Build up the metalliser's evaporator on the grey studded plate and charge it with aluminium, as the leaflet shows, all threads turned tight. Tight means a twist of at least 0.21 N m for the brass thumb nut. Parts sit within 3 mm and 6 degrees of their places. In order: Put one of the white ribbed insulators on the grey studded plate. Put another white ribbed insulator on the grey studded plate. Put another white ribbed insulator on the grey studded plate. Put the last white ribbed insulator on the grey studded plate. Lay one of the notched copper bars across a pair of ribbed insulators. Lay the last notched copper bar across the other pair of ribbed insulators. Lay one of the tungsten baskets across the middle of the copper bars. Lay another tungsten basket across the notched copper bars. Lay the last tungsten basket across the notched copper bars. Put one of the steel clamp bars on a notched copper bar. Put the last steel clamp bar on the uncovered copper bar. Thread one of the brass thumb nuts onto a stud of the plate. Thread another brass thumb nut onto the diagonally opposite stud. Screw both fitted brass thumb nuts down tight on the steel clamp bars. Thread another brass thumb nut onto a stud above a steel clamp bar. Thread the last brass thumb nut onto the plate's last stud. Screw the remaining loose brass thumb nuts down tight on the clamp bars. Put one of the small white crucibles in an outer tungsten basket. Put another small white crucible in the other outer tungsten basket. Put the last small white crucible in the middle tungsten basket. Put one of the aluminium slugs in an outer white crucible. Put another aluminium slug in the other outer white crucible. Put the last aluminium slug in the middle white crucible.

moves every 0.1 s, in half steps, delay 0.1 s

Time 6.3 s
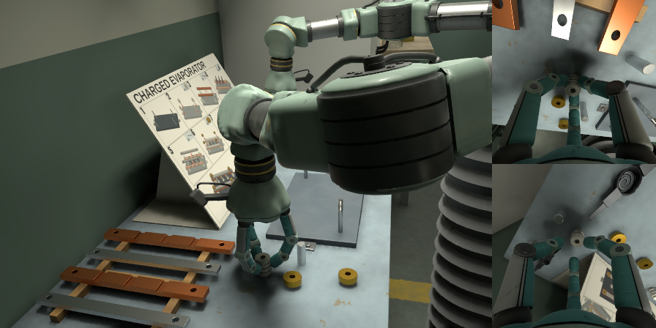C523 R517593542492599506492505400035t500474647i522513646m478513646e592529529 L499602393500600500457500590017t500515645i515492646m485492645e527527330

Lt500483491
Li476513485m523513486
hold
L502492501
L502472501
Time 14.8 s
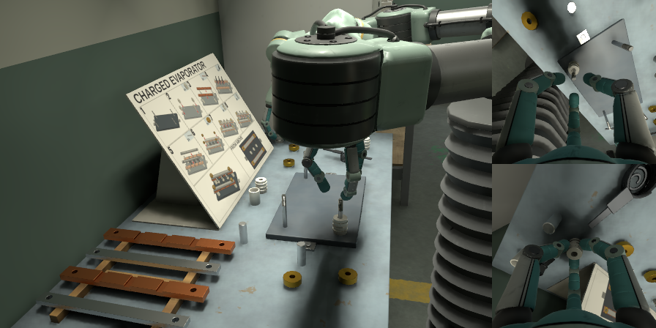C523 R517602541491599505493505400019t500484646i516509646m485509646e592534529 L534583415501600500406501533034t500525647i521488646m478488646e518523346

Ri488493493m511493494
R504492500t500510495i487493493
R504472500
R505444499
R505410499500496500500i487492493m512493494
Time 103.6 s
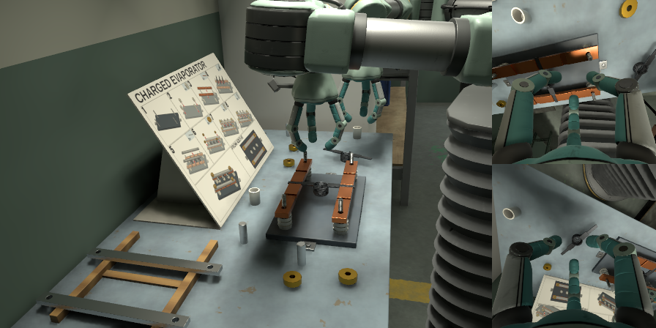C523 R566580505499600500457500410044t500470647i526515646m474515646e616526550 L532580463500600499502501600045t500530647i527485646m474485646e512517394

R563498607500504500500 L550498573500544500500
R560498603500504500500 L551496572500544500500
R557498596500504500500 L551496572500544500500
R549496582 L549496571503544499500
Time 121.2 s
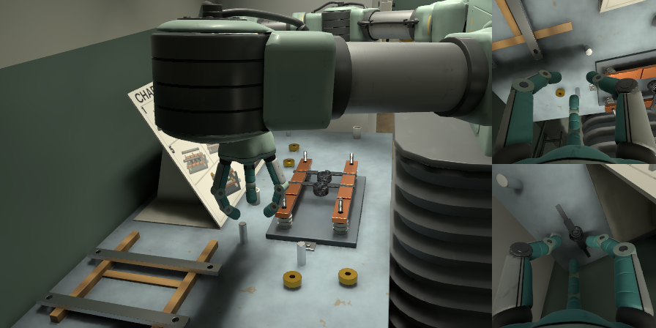C523 R492592554499600496402498480044t500470647i526515646m474515646e559530530 L497584405500600500500500600044t500530647i526484646m474485647e494516334

hold
hold
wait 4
R505496496
hold
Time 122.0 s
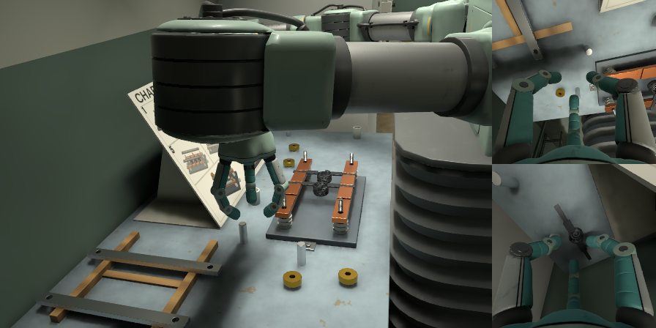C523 R492593554499600496402498479044t500470647i526515646m474515646e559531530 L496584405500600500500500600044t500530647i526484646m474485647e494516334

hold
hold
R503510490
R503524488502500501500
R504536489
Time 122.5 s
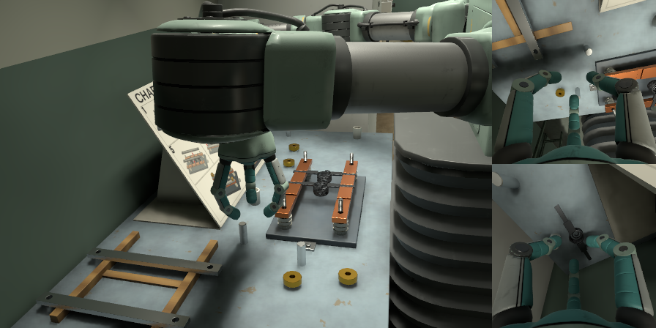C523 R492594554499600496402498480044t500470647i526515646m474515646e559532530 L496583405500600500500500600044t500530647i526484646m474485647e494516334

R504536493
R505530496
R502522497500498500500
R502512497
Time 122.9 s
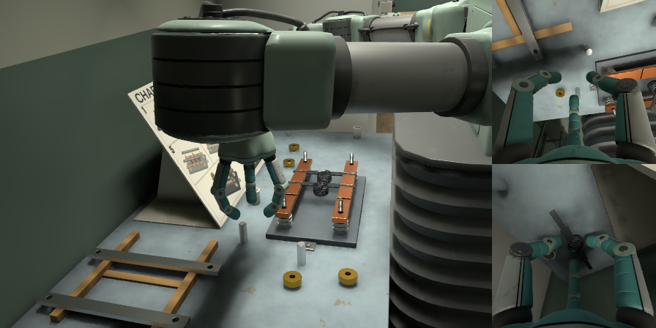C523 R492600553499600497402498479044t500470647i526515646m474515646e560536530 L496584405500600500500500600044t500530647i526484646m474485647e494516334

hold
hold
hold
Rt500504500i497498500m503498500
Rt500505500i496498500m504498500
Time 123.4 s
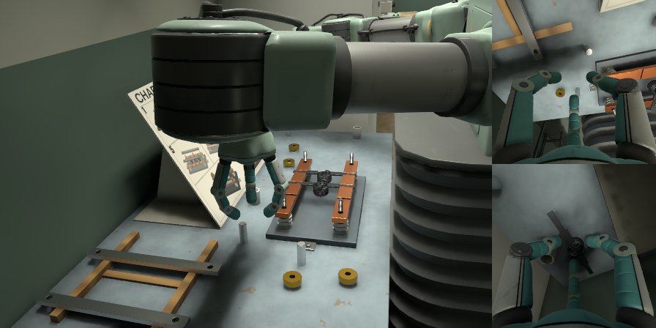C523 R492602553499600497402498479044t500470647i526515646m474515646e559537529 L496584405500600500500500600044t500530647i526484646m474485647e494516334

Rt500505500i496498500m504498500
Rt500505500i496498500m504498500
Rt500504500i496498500m504497500
Rt500502499i497498499m503498499
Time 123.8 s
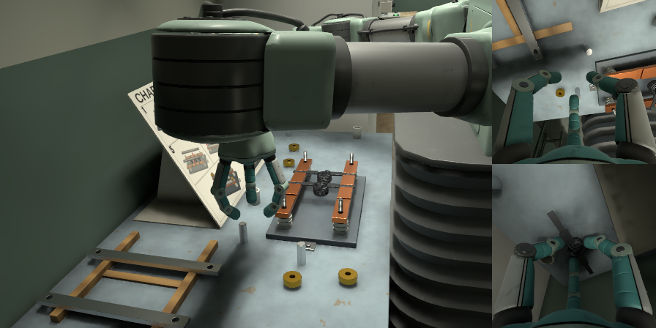C523 R492602553499600497402498479035t500475647i522513646m478513646e559537529 L496584405500600500500500600044t500530647i526484646m474485647e494516334

Rt500509496i488493494m512493494
Rt500515493i480488489m519490490
hold
Rt500512495i479488489m517494492
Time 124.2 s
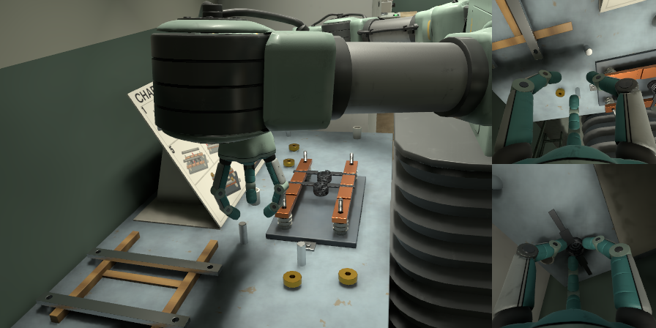C523 R492602553499600497402498479026t500480645i520511646m482509645e559537529 L496584405500600500500500600044t500530647i526484646m474485647e494516334

Rt500510496i481489491m515495494
Ri482490491m515496494
Rt500509496
Ri483491492m514497494
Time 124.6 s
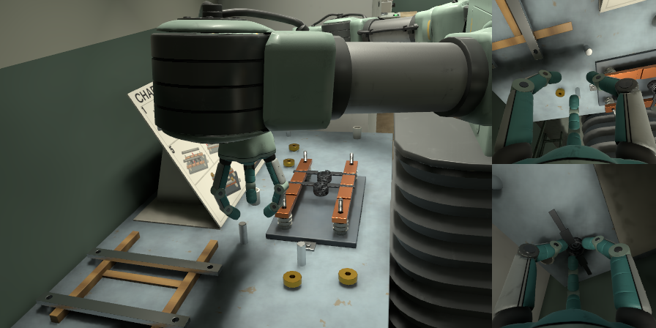C523 R492602553499600497402498479026t500481645i520511646m482509645e559537529 L496584405500600500500500600044t500530647i526484646m474485647e494516334

R504490498t500507497i485491493m512498495
R505468496
R505438496i485492493m512499496
R503402495t500506498m511499496
R502382497500498500500t500507497m512499495
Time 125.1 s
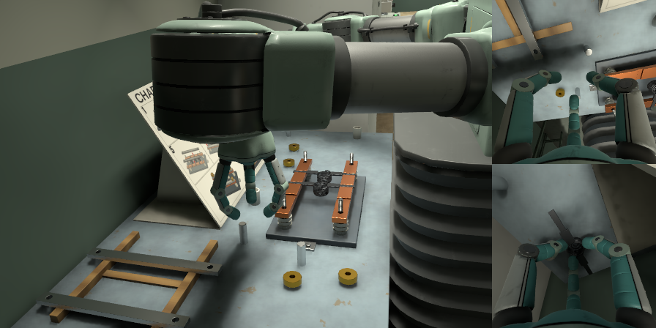C523 R492598553499600497402498479026t500481645i521511646m482509645e560534530 L496584405500600500500500600044t500530647i526484646m474485647e494516334

R504382498500488500500i483491491m514497494
R506396494502474501500t500509496i482490490m515497493
R512412491502462501500
R523422485502456501500i483491491
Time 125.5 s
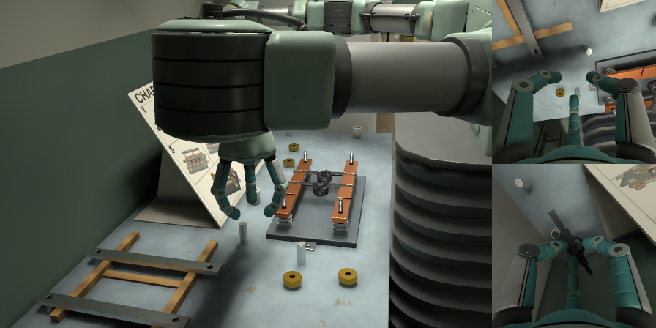C523 R492579553499600497404498472026t500481645i521511646m482509645e560523531 L497583405500600500500500600044t500530647i526484646m474485647e494516334

R538436478500454500500m515498494
R553452469502454501500i482490491
R564472463502454501500
R570486460502456501500
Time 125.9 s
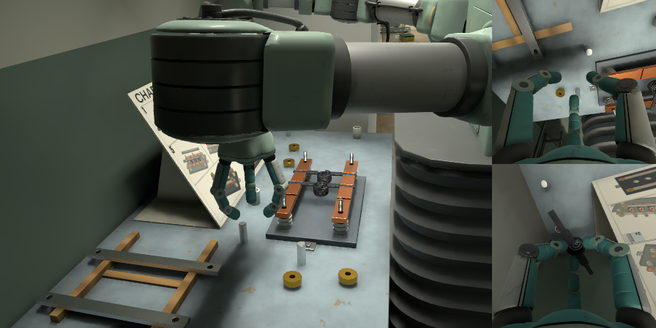C523 R498568550499600498415498447026t500481645i521511646m483510645e567516535 L496584405500600500500500600044t500530647i526484646m474485647e494516334

R571494458501456498500
R571496458501454498500
R569496457500454500500
R570496460500454500500
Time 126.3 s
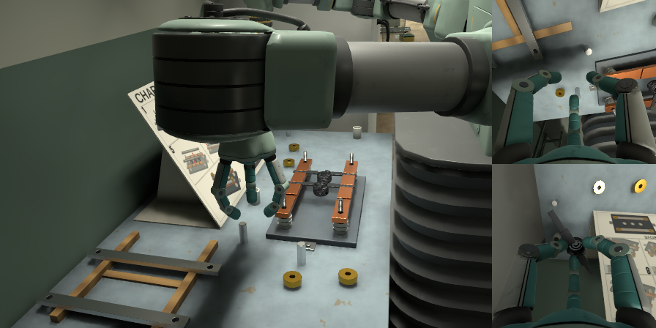C523 R510566543499600499433499426026t500481645i521511646m483510645e581516542 L497583405500600500500500600044t500530647i526484646m474485647e494516334

R570496460500456500500
R569496457501454498500t501508497i481491491
R565496453501454498500
R558496446501454498500
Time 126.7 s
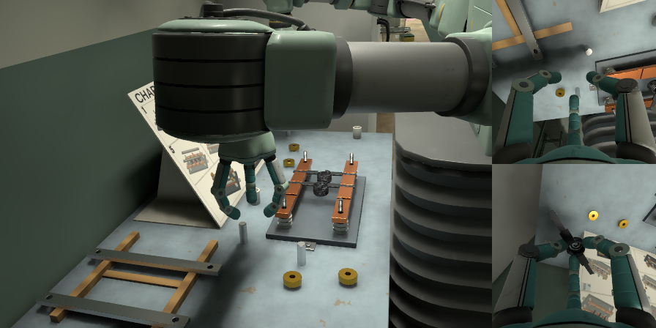C523 R522566536499600499456499410026t500481645i521511646m483510645e592517546 L497583405500600500500500600044t500530647i526484646m474485647e494516334

R547496437500456500500
R534496427500456500500t501506497i482492491m513499495
R520496423500454500500
R508498419501454498500
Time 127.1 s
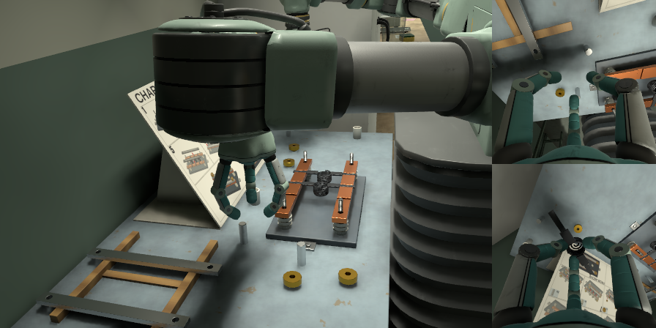C523 R531566526499600500483500401026t500481645i521512646m483510645e598517547 L497583405500600500500500600044t500530647i526484646m474485647e494516334

R501498419501454498500t501505498i483492492m512499496
R499498418501454498500t501506498m513499495
R497496419500454500500t501506498i482491491
R497496419500454500500
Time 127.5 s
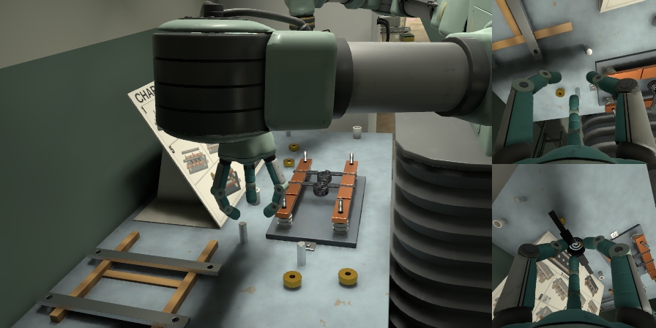C523 R531566512500600501511501401026t500481645i521512646m483510645e593516546 L496584405500600500500500600044t500530647i526484646m474485647e494516335

R497496419500456500500t501505498i483492492
R498496420500456500500t501504498m512500496
R498496420500454500500t501504498i484493492m511500496
R498496420501454498500t501503498
